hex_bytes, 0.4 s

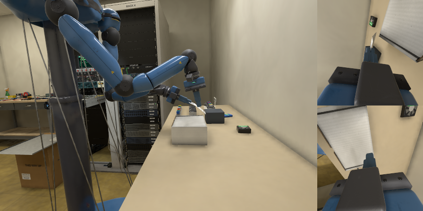R 185 134 819, 19 98 -4, 97 -19 -16, 0. L 166 144 985, 88 45 -15, -44 89 7, 0. Base. Camera 304, -1 16 99, 100 6 0

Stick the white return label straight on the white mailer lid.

800800800800800800FFFC5F8D96919227F880AFFF800800800
